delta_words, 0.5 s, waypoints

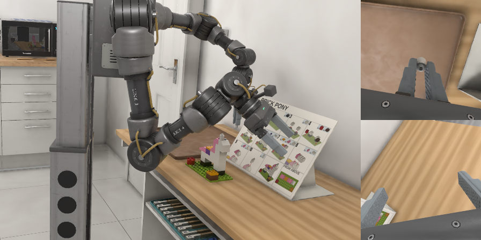R 309 314 1123, 76 63 -17, -36 19 -91, 110. L 282 443 1852, 0 100 1, 32 1 -95, 14. Base. Camera 566, 2 24 97, 100 -7 0

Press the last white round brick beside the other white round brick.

R right 0 tipaway 0 L left 43 up 71 near 183 ccw 4 close 14
